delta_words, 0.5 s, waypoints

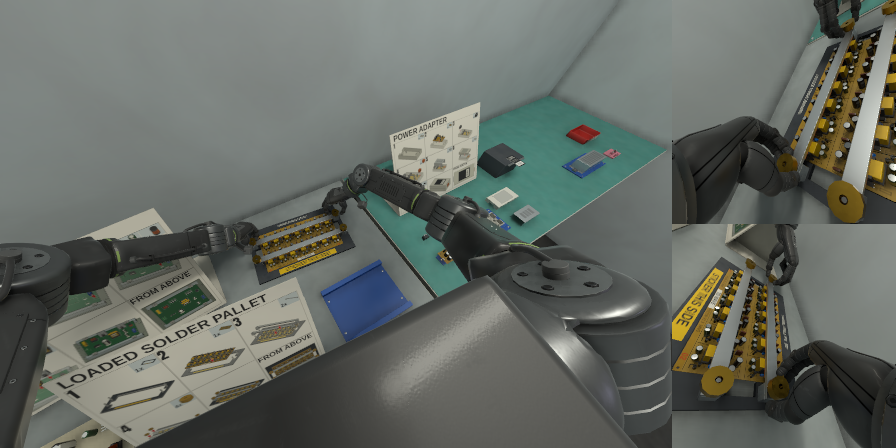R -2 652 498, 0 100 0, -99 0 11, 32, tips 13 17 104, 20 61 105, 5 61 105, -8 34 55, -18 33 50. L -278 651 371, 0 100 0, -15 0 -99, 19, tips 12 -24 104, 20 -54 105, 5 -56 105, -9 -35 47, -18 -34 43. Base. Camera 1499, 0 83 56, 100 0 0

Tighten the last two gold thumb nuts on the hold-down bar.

R near 2 close 25t500511498i499494499m500494499r500500498l501500497 L ccw 15 open 8t500505500i500495500m500495500r500500500l501501500 B500500500
